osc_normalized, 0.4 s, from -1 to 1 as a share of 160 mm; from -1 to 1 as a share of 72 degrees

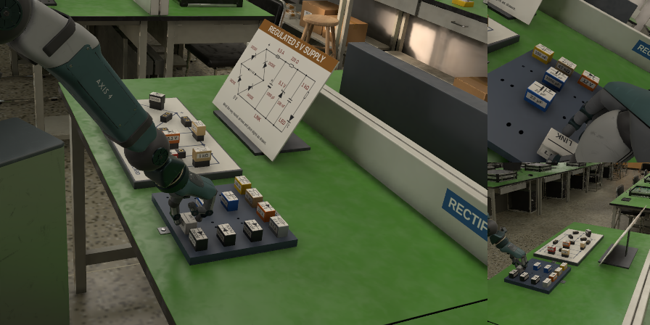R 22 -523 28, 25 -12 -96, -46 -89 -1, 15, tips 15 26 124, 15 68 125, 6 43 74. Base. Camera -654 259 664, 52 -73 -44, -78 -62 10

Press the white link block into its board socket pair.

[-0.004, -0.001, -0.026, 0.000, 0.000, 0.000, 1.00, 0.001, 0.038, -0.003, 0.006, -0.037, -0.002, 0.000, 0.000, 0.000, 0.000, 0.000, 0.000]
